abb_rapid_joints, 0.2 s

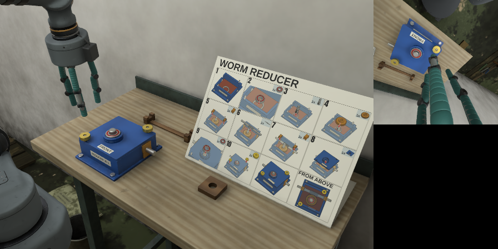R joints -75 81 -5 107 -22 86 72, 374 138 164, 10 4 -99, -97 23 -9, 60. Torso joints 656. Camera -104 -605 629, 65 53 -54, 62 -78 -1
MoveAbsJ [-75.2,81.1,-4.6,107.0,-22.0,85.8,71.5], vmax, fine, tool0;
g_MoveTo 59.6;
Set_torso [656.3];

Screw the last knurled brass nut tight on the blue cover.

MoveAbsJ [-73.1,78.9,-6.2,105.1,-22.1,88.2,52.4], vmax, fine, tool0;
